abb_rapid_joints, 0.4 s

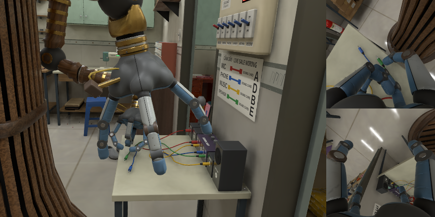R joints 106 76 -127 133 43 -63 -50, 398 -459 1048, 25 0 -97, 1 100 0, 195, tips 0 -110 179, 109 0 179, 0 109 179, -109 0 179. L joints 4 -17 -14 97 31 -90 -4, 321 -1 812, -23 -54 -81, -97 23 12, 23, tips 0 21 163, -26 0 110, 0 -21 163, 13 0 140. Torso joints 613. Base. Camera 356 -945 1248, 11 96 -26, 99 -10 4
T_ROB_R: MoveAbsJ [106.4,76.1,-127.4,132.7,43.4,-62.7,-49.8], vmax, fine, tool0;
T_ROB_R: g_MoveTo 195.4;
T_ROB_R: Set_thumb [0.0,-109.6,178.9];
T_ROB_R: Set_index [109.4,0.0,179.0];
T_ROB_R: Set_middle [0.0,109.4,179.0];
T_ROB_R: Set_ring [-109.4,0.0,179.0];
T_ROB_L: MoveAbsJ [4.1,-16.8,-13.9,96.7,31.0,-89.7,-4.2], vmax, fine, tool0;
T_ROB_L: g_MoveTo 22.7;
T_ROB_L: Set_thumb [0.0,21.4,162.8];
T_ROB_L: Set_index [-26.5,-0.1,110.3];
T_ROB_L: Set_middle [0.0,-20.9,163.2];
T_ROB_L: Set_ring [13.5,-0.1,139.9];
Set_torso [612.5];
Set_base [0.0,0.0,0.0];

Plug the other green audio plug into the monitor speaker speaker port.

T_ROB_L: MoveAbsJ [4.4,-16.8,-14.6,93.2,31.8,-85.1,-4.4], vmax, fine, tool0;
T_ROB_L: g_MoveTo 22.9;
T_ROB_L: Set_thumb [0.0,21.1,163.1];
T_ROB_L: Set_index [-25.8,-0.1,113.8];
T_ROB_L: Set_middle [0.0,-21.0,163.1];
T_ROB_L: Set_ring [20.4,-0.1,129.5];
Set_base [0.0,0.1,0.0];
